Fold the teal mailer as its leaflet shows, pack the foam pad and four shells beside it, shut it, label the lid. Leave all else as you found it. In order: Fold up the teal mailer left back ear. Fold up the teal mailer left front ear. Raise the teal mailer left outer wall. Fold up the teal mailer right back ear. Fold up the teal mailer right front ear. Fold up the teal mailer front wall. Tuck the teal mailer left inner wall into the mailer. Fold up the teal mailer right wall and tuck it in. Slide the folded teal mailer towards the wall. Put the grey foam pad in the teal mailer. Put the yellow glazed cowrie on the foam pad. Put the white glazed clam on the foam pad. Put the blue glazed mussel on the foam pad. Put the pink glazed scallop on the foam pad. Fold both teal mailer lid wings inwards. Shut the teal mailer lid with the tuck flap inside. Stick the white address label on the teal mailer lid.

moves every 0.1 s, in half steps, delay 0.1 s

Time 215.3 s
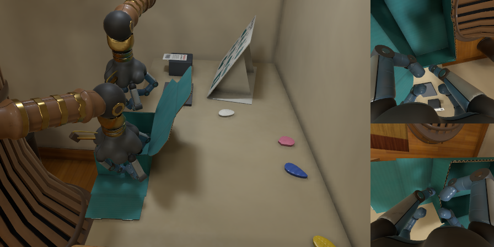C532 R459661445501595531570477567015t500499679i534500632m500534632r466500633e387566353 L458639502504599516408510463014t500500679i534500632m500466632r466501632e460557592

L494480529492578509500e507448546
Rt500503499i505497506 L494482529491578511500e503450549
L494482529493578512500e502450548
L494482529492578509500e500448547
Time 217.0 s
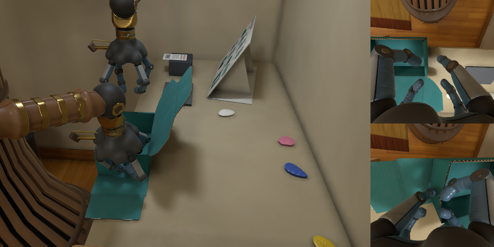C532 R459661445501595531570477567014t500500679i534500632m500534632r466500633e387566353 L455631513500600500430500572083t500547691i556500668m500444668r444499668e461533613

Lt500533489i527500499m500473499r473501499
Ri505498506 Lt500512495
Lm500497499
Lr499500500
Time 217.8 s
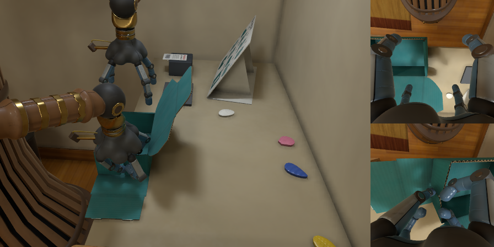C532 R459661445502595531570477567015t500500679i534500632m500534632r466500633e387566353 L455631513500600500430500571184t500601681i604500680m500397680r396500680e461533613

Lt500471503i481500503m500519503r519500503
Lt500475500i481500502m500519502r519500502
Lt500480499i481500501m500519501r519500501
Rt500502500m494504508 Lt500488497i481500500m500519500r519500500
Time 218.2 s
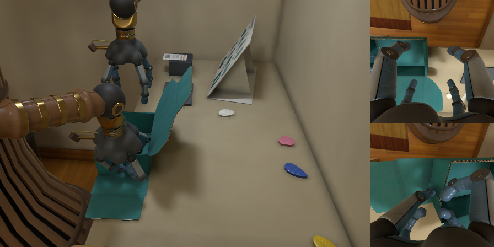C532 R459661445501595531570477567015t500500679i534500632m500534632r466500633e387566353 L455631513500600500430500571122t500562687i580500685m500420685r420500685e461533613

Lt500490496i481500499m500519499r519500499
Lt500490495i482500498m500518498r518500498
Rt500505497 Lt500490495i482500497m500518497r518500497
Rt500506496i504496506 Li486500497m500515497r514500497
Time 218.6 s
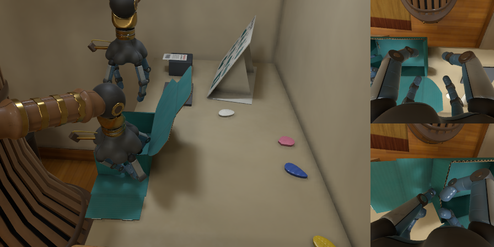C532 R459661445501595531570477567014t500501679i534500632m500534632r466500633e387566353 L455631513500600500430500571084t500546682i557500684m500443684r443500684e461533613

Rt500505497 Li489500496m500511496r511500496
Rt500500499 Li492500497m500508497r508500497
Rt500499500 Lm500504498
Rt500498501 L502506501t500499500i497500499m500503499r503500499
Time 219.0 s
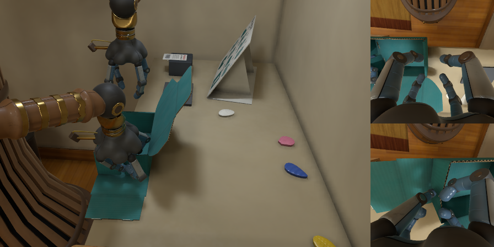C532 R459661446501595531570477568012t500502678i534500632m500534632r466500633e387566353 L455631513500600500430500571062t500540679i542500680m500458680r458500680e461533613

Ri505497506 L506520501
Rt500498501 L511532502500502500500
L512534503
L512534503r501500500
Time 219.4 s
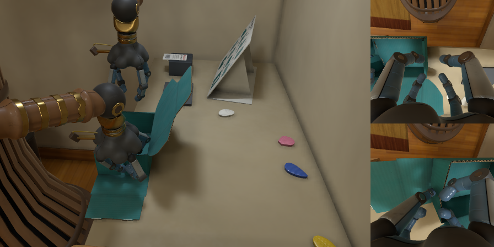C532 R459661445501595531570477567014t500501678i534500632m500534632r466500633e387566353 L457635514500600500431500572059t500539679i539500679m500461679r460500679e461535613

L512536503
L510534503e499512495
L503526502
L500520500
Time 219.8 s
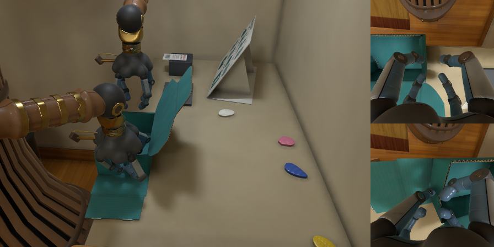C532 R459661445501595531570477567015t500499679i534500632m500534632r466500633e387566353 L460643514499600500431499572059t500539679i539500679m500461679r461500679e460539612

Ri505498506 L497520501
L499520502
Rt500501500 L501526503
L500530504
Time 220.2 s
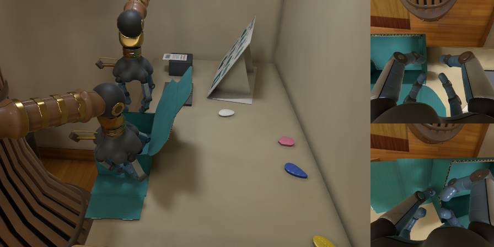C532 R459661445501595531570477567015t500499679i534500632m500534632r466500632e387566353 L460646514500600499431501572057t500539679i538501678m499462678r461500679e459541612

L499528506
Rm494503508 Li502497503m503497503
Li502497504m503497504
Ri505497506 L499526506507500500500i503496504m504496504
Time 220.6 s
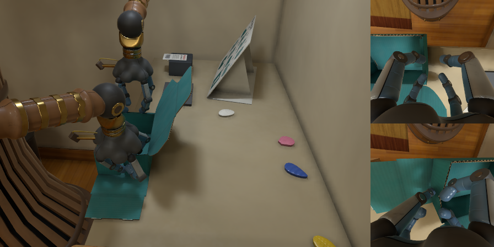C532 R459661445502595531570477567015t500500679i534500632m500535632r466500633e387566353 L460647513500600497431502572056t500539679i537502676m498463676r461500679e459542613

R498510499
R498484499t500499500 Li504495505m505495505
R493462496497500501500 Lm505494505
R483452482502496492500t500500499i501500500m498501502 Li504494505m506494505
